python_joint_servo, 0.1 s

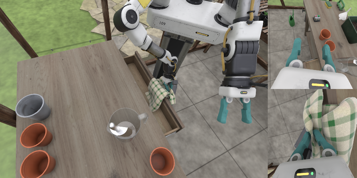R joints 19 101 41 115 -159 48 -91, 303 46 822, 30 30 -90, 71 -71 0, 4. L joints -47 37 -47 116 -153 11 -170, 574 204 1162, 75 31 -58, 37 -93 0, 59. Torso joints 829. Camera 801 -39 1511, -50 -15 -85, -36 93 5
right.servo_j([0.339, 1.767, 0.710, 2.004, -2.782, 0.844, -1.594])
right.gripper.move(0.004)
left.servo_j([-0.816, 0.638, -0.829, 2.033, -2.669, 0.186, -2.965])
left.gripper.move(0.059)
torso.move(0.829)

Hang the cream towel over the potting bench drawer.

right.servo_j([0.338, 1.769, 0.710, 2.001, -2.782, 0.842, -1.594])
right.gripper.move(0.045)
